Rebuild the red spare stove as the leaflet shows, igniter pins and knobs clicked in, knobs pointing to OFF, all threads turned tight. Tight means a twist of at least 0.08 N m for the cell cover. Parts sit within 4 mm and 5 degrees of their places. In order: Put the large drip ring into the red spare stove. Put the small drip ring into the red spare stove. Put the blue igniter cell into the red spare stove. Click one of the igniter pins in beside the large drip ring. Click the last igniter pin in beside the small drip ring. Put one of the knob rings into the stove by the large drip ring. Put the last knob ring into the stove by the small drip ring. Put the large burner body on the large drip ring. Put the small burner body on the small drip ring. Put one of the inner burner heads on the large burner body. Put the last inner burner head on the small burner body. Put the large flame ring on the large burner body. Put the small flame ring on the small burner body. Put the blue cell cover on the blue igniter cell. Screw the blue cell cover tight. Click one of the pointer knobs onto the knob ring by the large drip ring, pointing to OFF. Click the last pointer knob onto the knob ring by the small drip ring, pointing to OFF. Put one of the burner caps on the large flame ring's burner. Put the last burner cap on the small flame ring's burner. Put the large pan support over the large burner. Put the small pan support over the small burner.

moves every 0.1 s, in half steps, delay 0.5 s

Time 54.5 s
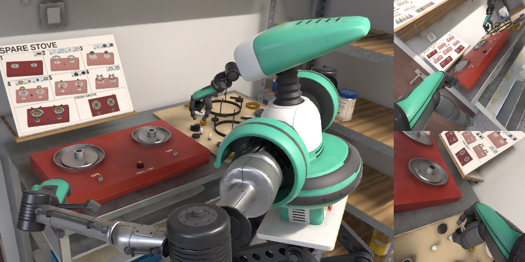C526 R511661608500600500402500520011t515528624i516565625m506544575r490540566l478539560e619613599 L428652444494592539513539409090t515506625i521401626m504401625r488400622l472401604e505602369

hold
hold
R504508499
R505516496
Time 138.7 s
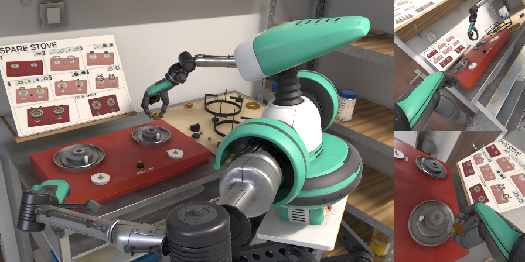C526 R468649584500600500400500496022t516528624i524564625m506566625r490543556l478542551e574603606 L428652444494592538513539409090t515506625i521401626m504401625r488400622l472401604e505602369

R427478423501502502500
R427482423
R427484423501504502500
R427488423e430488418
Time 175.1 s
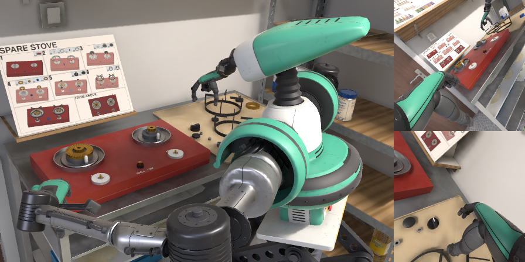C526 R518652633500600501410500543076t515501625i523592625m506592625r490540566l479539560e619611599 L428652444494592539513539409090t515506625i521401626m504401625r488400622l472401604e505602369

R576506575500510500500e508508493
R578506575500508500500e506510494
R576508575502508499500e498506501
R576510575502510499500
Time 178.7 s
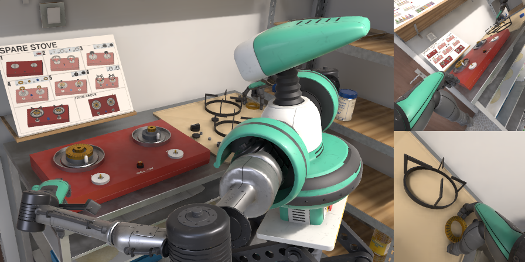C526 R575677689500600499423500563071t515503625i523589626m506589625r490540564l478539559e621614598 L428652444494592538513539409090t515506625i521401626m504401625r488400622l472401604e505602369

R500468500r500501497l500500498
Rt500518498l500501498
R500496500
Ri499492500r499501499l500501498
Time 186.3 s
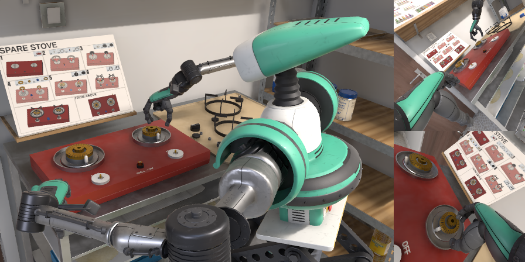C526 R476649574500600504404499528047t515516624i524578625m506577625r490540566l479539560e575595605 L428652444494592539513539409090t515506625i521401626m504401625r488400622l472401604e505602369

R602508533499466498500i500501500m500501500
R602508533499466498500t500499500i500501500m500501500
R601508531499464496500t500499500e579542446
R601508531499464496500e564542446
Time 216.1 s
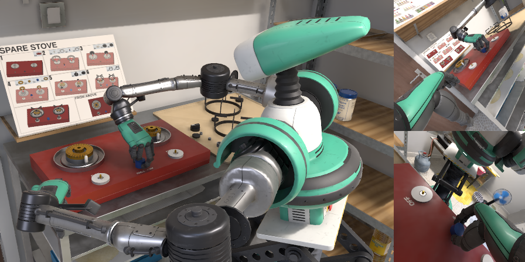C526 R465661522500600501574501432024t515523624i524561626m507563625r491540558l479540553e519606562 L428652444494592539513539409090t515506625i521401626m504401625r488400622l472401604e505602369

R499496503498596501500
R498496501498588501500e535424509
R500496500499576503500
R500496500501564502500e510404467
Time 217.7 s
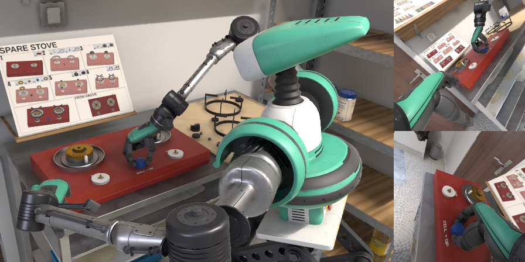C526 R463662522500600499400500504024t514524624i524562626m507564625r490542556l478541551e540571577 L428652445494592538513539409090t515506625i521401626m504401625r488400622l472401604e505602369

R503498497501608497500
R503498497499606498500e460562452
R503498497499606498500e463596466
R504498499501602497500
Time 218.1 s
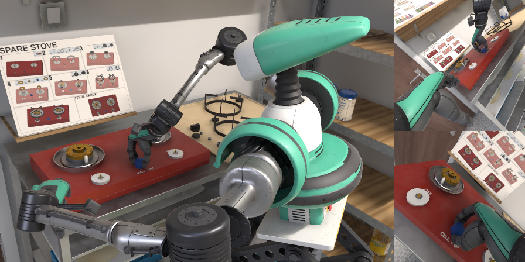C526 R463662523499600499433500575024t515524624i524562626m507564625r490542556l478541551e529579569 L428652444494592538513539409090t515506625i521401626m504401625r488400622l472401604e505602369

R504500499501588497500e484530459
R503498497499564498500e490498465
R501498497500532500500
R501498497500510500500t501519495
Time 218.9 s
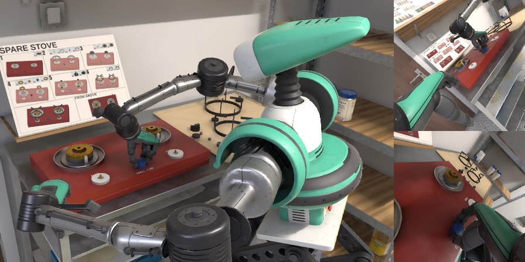C526 R464661523500600500561500579024t516524624i524562626m507564625r490542556l478541551e515598550 L428652444494592538513539409090t515506625i521401626m504401625r488400622l472401604e505602369

Rt500499500i500501500m500501500
Rt500499500i499502500m500501500
Rt500498499i499502499m500502499
Rt500498500i499502500m500502500
Rt500494500i500508500m500507500r500499502l500499501
Rt499492500i500515499m500510500r500497503l501497503
Rt499495500i500511499r500499506l501498505
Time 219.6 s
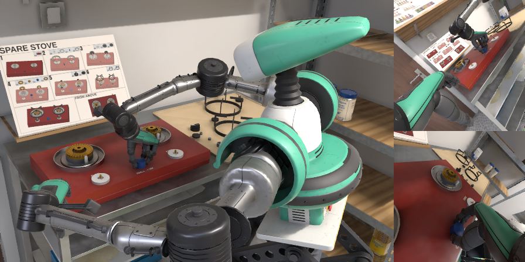C526 R464661523500600500563500578026t516523625i525563626m506565626r490542556l478541551e515598549 L428652444494592538513539409090t515506625i521401626m504401625r488400622l472401604e505602369

R501500502t499499500i500505500r500499504
Ri500499500r500500503
Rm500501500r500500502l500500502
R500500500500492500500t500501500r500500502
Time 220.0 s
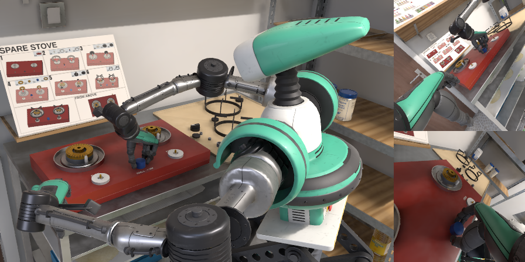C526 R464661523500600500563500578033t516520624i524568626m506568625r490542557l478541551e515598549 L428652444494592538513539409090t515506625i521401626m504401625r488400622l472401604e505602369

R500500500500466500500r500500502l500500502e503504516
R500498500500438500500r500500502l500500502e507512533
R500498500500416500500r500500502e514504548
R498498501501400502500
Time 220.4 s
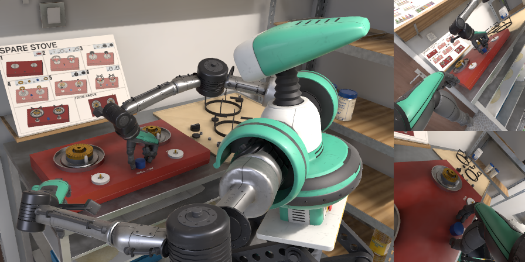C526 R464661523500600500562500578047t515516624i524578626m506577625r490540562l479539556e515598549 L428652444494592538513539409090t515506625i521401626m504401625r488400622l472401604e505602369

R497498499501394502500
R499498498501394502500e534468562
R499498498501394502500
R500498500501394502500e548480572
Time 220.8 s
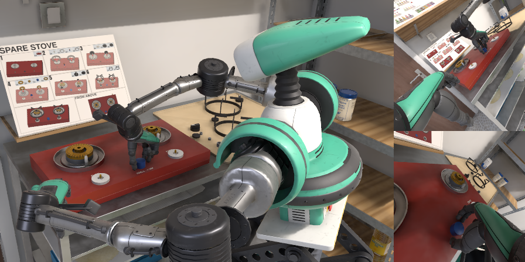C526 R464661523500600500541500591046t515516624i524577625m506577625r490540565l479539558e516600553 L428652444494592539513539409090t515506625i521401626m504401625r488400622l472401604e505602369

R500498500500394500500
R502498499500394500500e561494574
R502498499501394502500
R502498499501396502500e558510558
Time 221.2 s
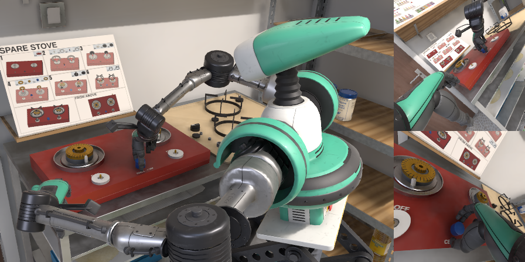C526 R463662523500600500465500594046t515516624i524577625m506577625r490540566l478539559e522595566 L428652444494592539513539409090t515506625i521401626m504401625r488400622l472401604e505602369

R500500500500402500500
R500500500498408501500
R499500503498416501500e522516520
R497498503498422501500
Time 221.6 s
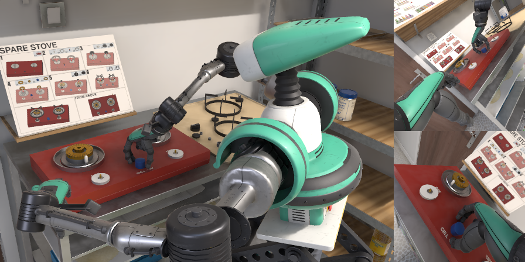C526 R463661522501600500408500539046t515516624i524577625m506577625r490540566l478539559e533592581 L428652444494592538513539409090t515506625i521401626m504401625r488400622l472401604e505602369

R498498501497424499500e496552506
R501498502499418498500e484586497
R501502504499412498500
R501502502499404498500
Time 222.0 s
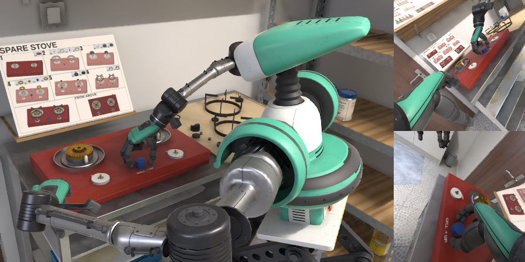C526 R464662521500600501406500465046t515516624i524577625m506577625r490540566l478539559e543595591 L428652444494592539513539409090t515506625i521401626m504401625r488400622l472401604e505602369

R502500499500396500500
R502500499500392500500
R502502499500392500500e430502418
R502502499502392499500e433482409
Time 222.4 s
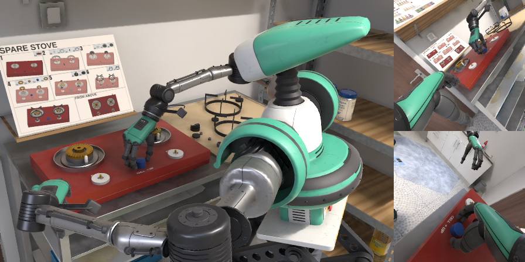C526 R464661522500600501443501418046t515516624i524577625m506577625r490540566l478539559e543606593 L428652444494592538513539409090t515506625i521401626m504401625r488400622l472401604e505602369

R502500499502392499500
R502498499504392499500
R501500502504394501500e459476404
R501498502504406501500e474458422
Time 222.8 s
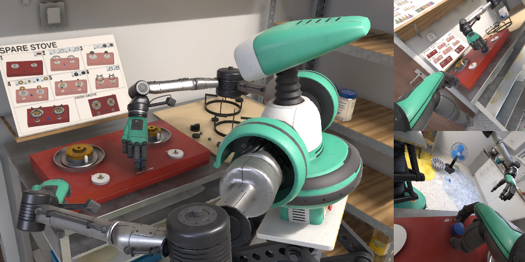C526 R464661522499600500516500401046t515516624i524577625m506577625r490540566l478539559e531614582 L428652444494592538513539409090t515506625i521401626m504401625r488400622l472401604e505602369

R501498502504422501500e484450440
R499496503503450501500
R499498503
hold
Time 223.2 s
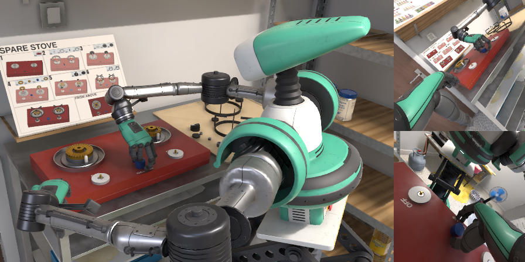C526 R465662522500600499583499444046t515516624i524577625m506577625r490540566l478539559e519612562 L428652444494592538513539409090t515506625i521401626m504401625r488400622l472401604e505602369

R500500500502500499500t500501500i500499500m500499500
Rt500505500i500495500m500495500
hold
Rt500505500i500495500m500495500
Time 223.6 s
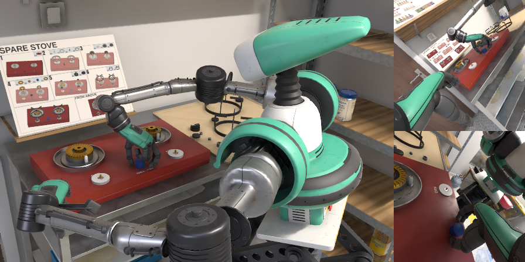C526 R465661522500600499600500498046t515516624i524577625m506577625r490540566l478539559e515604549 L428652444494592538513539409090t515506625i521401626m504401625r488400622l472401604e505602369

Rt500504500i500495500m500495500
Rt500499500i500495500m500495500
Ri500495500m500495500
Ri500495500m500495500
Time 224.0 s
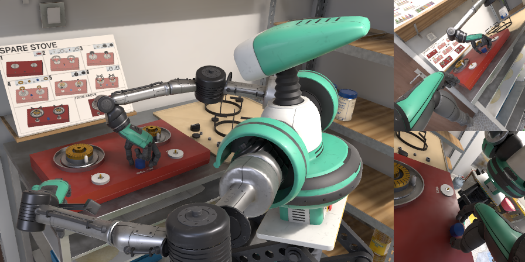C526 R465661523501600500600499499043t515518624i524575625m506576625r490540566l478539559e515604549 L428652444494592538513539409090t515506625i521401626m504401625r488400622l472401604e505602369

Ri500495500m500495500
Ri500495500m500495500
Ri500495500m500495500
Rt500504500i499499500m500499500
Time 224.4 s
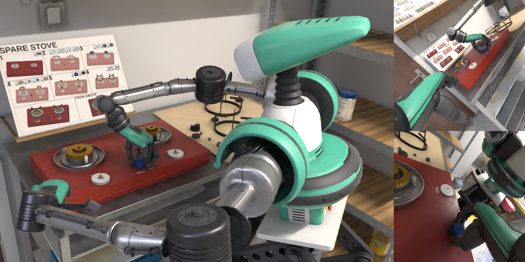C526 R464661523500600500600500499033t515521625i524569625m506569625r490540566l478539559e515604549 L428652444494592538513539409090t515506625i521401626m504401625r488400622l472401604e505602369

Rt500512498i499496498m500496498r500500499l501500499
Rt501519496i498493497m499493496r500500497l501500497
Rt501521495i498490497m499490496
R500500500500520500500t501515497i499492498m499492497r500500497l501500497
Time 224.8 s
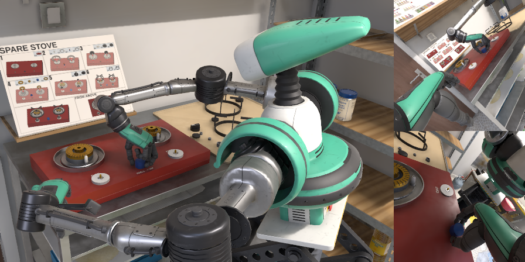C526 R465661523501600500600499499028t515519625i524562626m506563626r490540566l478539559e515604549 L428652444494592538513539409090t515506625i521401626m504401625r488400622l472401604e505602369

R502498499500548500500t501513497i499493498m500493497r500500497l501501498
R502498499500574500500l500501498
R500500500498592501500r500500497l500500498
R500498500498602501500t501516497i499493498l500500498e535502591
R500498500498606501500t501518496i499491497m500491496r500501497l500501498
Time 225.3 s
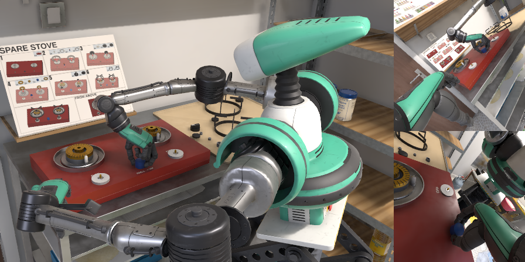C526 R465661523500600500600500497025t515523624i523562625m506563625r490540563l479539556e515604549 L428652444494592538513539409090t515506625i521401626m504401625r488400622l472401604e505602369

R498498501498606501500t502519495e556492597
R498496501498606501500m499490496l500501499
R499496503498606501500i498491497r499501499l500501499e568478581
R499496503496606501500
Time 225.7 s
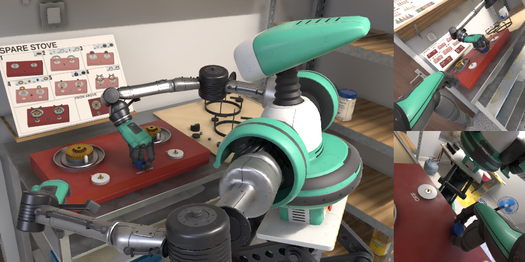C526 R465662522500600500582500442025t515523624i524562625m506563625r490540560l479540554e518606559 L428652444494592539513539409090t515506625i521401626m504401625r488400622l472401604e505602369

R499496503496600501500e559452550
R499496503498594501500t503517496r500501499
R500496500498586501500
R500496500499574503500e520410485 Le498500501
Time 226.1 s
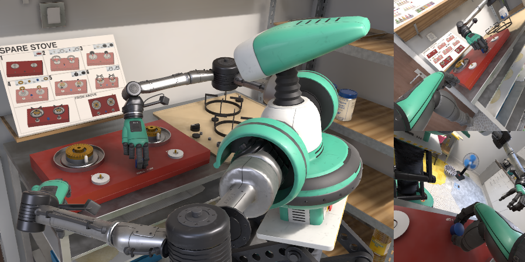C526 R464662522500600501516501401024t514523624i524562625m506563625r490541557l479541552e529605579 L428652444494592539513539409090t515506625i521401626m504401625r488400622l472401604e505602369

R502496499501564502500
R502496499500560500500
R502496499500558500500e497426448
R502498499502558499500e494466470
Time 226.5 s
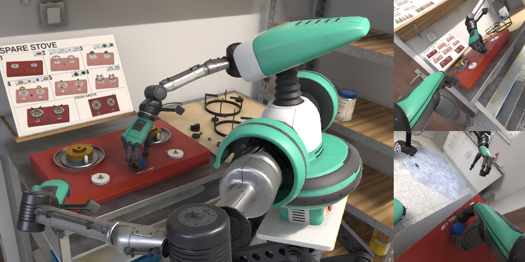C526 R464662522501600500445501416024t514524624i524562625m506563625r490542557l478542551e540595589 L428652444494592538513539409090t515506625i521401626m504401625r488400622l472401604e505602369

R502498499500558500500e492504496
R502496499500566500500e485518499
R502498499500584500500
R502498499502598499500
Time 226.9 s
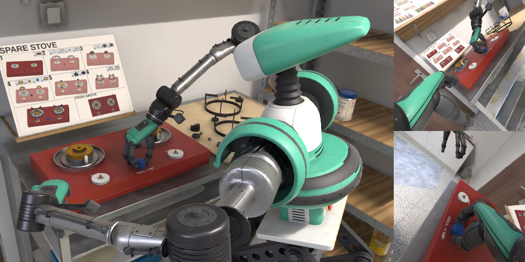C526 R464662522500600499412500452024t514524624i524562625m506563625r490542556l478542551e543576583 L428652444494592538513539409090t515506625i521401626m504401625r488400622l472401604e505602369

R502498499502604499500e447512444
R504498499502600499500e446540459
R504498499502584499500
R504498499502562499500
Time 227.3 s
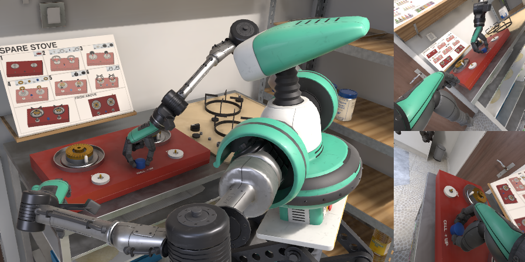C526 R463662522501600499400501499024t514524624i524562625m506564625r490542556l478542551e540574580 L428652444494592538513539409090t515506625i521401626m504401625r488400622l472401604e505602369

R505498496502532499500
hold
R503498497t504517495i498489496m500489495r500501499
hold
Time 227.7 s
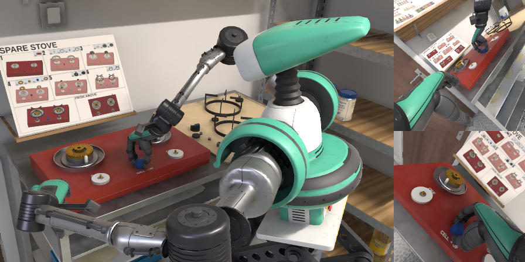C526 R463662523500600499426500567024t514524624i524562625m506564625r490542556l478542551e530578570 L428652444494592538513539409090t515506625i521401626m504401625r488400622l472401604e505602369

R503498497499512498500
R503498497499542498500
R503498497499564498500
R503498497500564500500e476516460
R503498497500560500500t506517496e478526467
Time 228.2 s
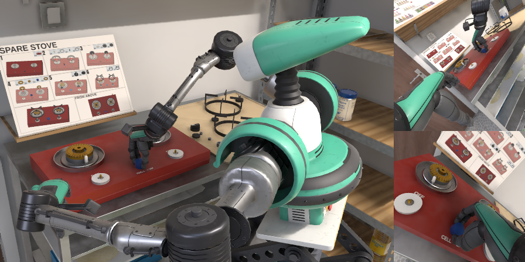C526 R463662523499600500441499581024t514524624i524562625m506564625r490542556l478542551e526581565 L428652444494592538513539409090t515506625i521401626m504401625r488400622l472401604e505602369

R506498498499568498500e475560481
R506498498499564498500e477572489
R506498498499536498500t509516496m500488495
R506498498t512516496i497491497m499487495
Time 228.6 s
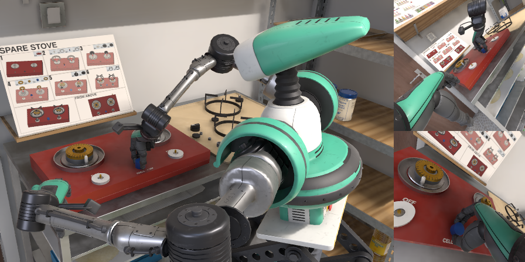C526 R463662523500600500465500594024t513524624i524562625m506564625r490543556l478542551e523583561 L428652444494592538513539409090t515506625i521401626m504401625r488400622l472401604e505602369

R508498497500504500500t514517496
hold
Rt515517496
R506498498499508498500e497510499
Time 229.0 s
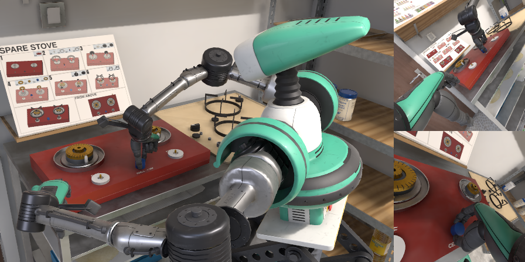C526 R463662523500600500511500599023t509525623i525561625m506565625r490543556l478542551e518594556 L428653444495592538513539409090t515506625i521401626m504401625r488400622l472401604e505602369

R506498498499526498500t516517496i497491497e491532492
R508498497499540498500
R508498497499546498500e493512479
R511498494499548498500e493498473
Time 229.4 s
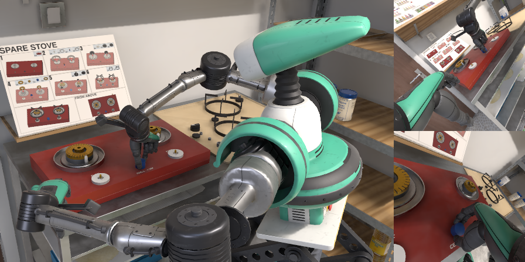C526 R463662523499600500516500599023t509525623i525561625m506564625r490543556l478542551e518595556 L428652444494592538513539409090t515506625i521401626m504401625r488400622l472401604e505602369

R513498494499546498500t500515496i498492497m499483493e493494473
R513498489499538498500t495510497i498494498e495494479
R511498488499520498500t494510497
Rt493512497m500485494
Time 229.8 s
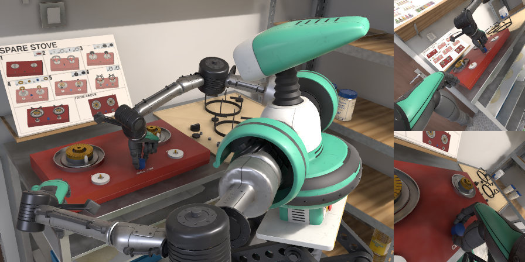C526 R463662523499600500531500595023t516524624i524559625m506565625r490543556l478542551e517599555 L428652444494592538513539409090t515506625i521401626m504401625r488400622l472401604e505602369

R511498488t494515496m501489496
R511498488499500498500i499496499
Rt496509498i500497499m500493498
Rt499501499i500499499m499498499
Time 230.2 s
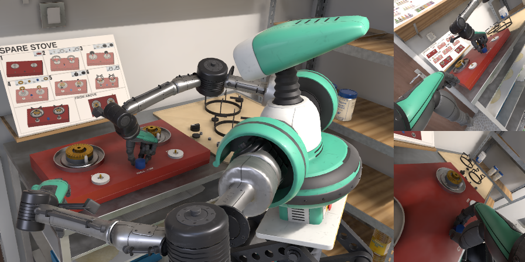C526 R463662525499600501560500580014t525530623i523556624m505563625r490543556l478542551e515598550 L428652445494592538513539409090t515506625i521401626m504401625r488400622l472401604e505602369

Rt500499500i500500499m499500500
Rt499498500i499501500m499500499
Rt498498500i499501500m499501499
Rt498497500i499501499m499502499
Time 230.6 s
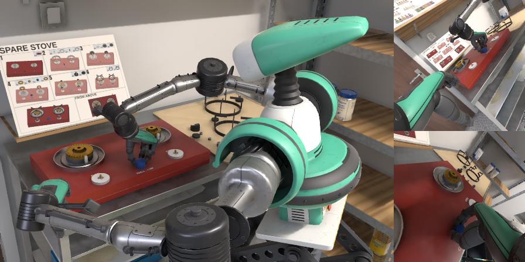C526 R463662525499600501563500578015t523530623i523556624m507564626r490543556l478542551e515598549 L428652445494592538513539409090t515506625i521401626m504401625r488400622l472401604e505602369

Rt495492501i500510500m500508500r500498502l500499502
Rt492488501i500515500m501509500r500499504l500499503
Rt490489500i500516500r500497505l501497504
Rt494496500i500507501r500499506l501499505
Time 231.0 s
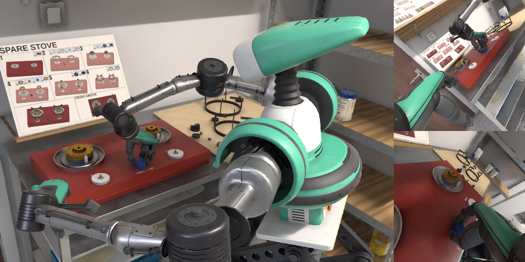C526 R463662524499600501563500578019t525528623i524559624m506565626r490543556l478542551e515598549 L428652444494592538513539409090t515506625i521401626m504401625r488400622l472401604e505602369

R501490502t498499500i500503501m500503500r500500504
R503470503500498500500t500499501i500502501m500505500r500501503l500500503e504474501
R510454516500496500500t500499500r500500502e514456516
R523454543500494500500r500500502l500500502e522456545
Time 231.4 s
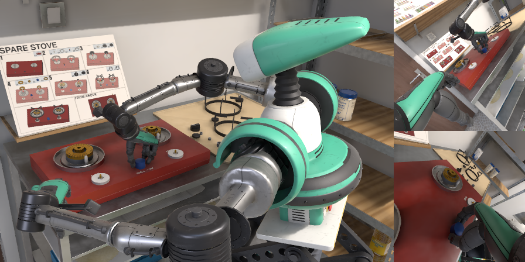C526 R464662523500600500562500578035t521520624i524569625m505572625r490542558l478541553e515598549 L428652444494592538513539409090t515506625i521401626m504401625r488400622l472401604e505602369

R536466568500490500500e535446566
R544478586500488500500r500500501e549430570 Le500502500
R549490595500488500500e555440570
R552496596499488498500e560456570 Le502494499
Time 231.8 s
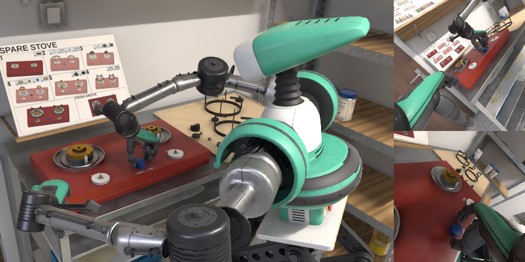C526 R464659523500600500562500579048t515515624i524578626m506577625r490541564l479539558e516596549 L428652444494592538513539409090t515506625i521401626m504401625r488400622l472401604e505602369

R550502597501488497500e562464565
R548500598502488499500e567468562
R552502596500488500500e570482563
R552502596502490499500e572492562
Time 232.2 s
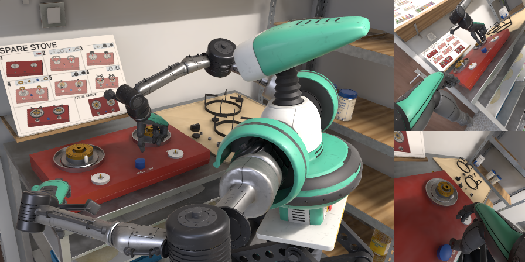C526 R471652537499600500556500583050t515514624i524579626m506580625r490541566l479539560e523584562 L428652444494592539513539409090t515506625i521401626m504401625r488400622l472401604e505603369

R551502599502490499500e576504563
R550502597502488499500e580514561
R550502597502488499500e584516554
R550502597502488499500e587514544
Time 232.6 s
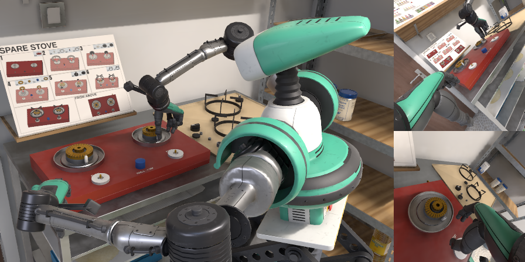C526 R482652558500600500548500588050t515515624i524579626m506580625r490541566l479539560e537575577 L428652444494592538513539409090t515506625i521401626m504401625r488400622l472401604e505602369

R550502597502488499500
R550500597502488499500e592540541
R552502596502490499500e593552536
R552502598502490499500e593566530
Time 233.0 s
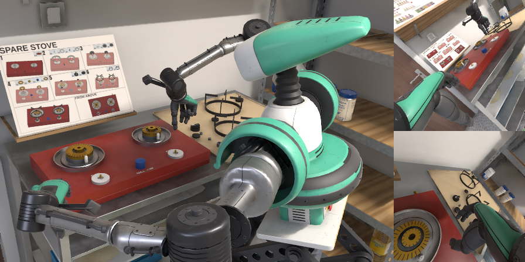C526 R493652579499600500540501592050t515515624i524579626m506580625r490541566l479539560e555576591 L428652444494592539513539409090t515506625i521401626m504401625r488400622l472401604e505602369

R552502598502488499500e592576522
R552502598502488499500e588566510
R552502598502488499500e577558501
R551500599503490501500
